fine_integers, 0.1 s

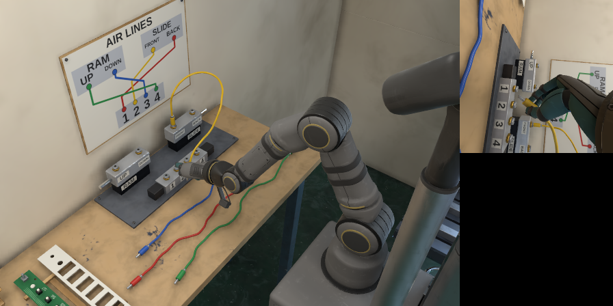R 565 28 959, 61 -47 -64, 75 61 26, 8, tips 13 28 104, 19 48 106, 3 49 104. Base. Camera -116 695 1900, 46 -57 -68, -78 -62 0
56500,2770,95875,10914,19884,-1700,833,1251,2762,10435,1852,4778,10589,310,4932,10447,0,0,0

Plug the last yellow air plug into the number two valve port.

57790,2551,96120,7747,18828,-2187,0,1483,4662,9734,1679,3327,9993,338,4441,10231,3,-6,1
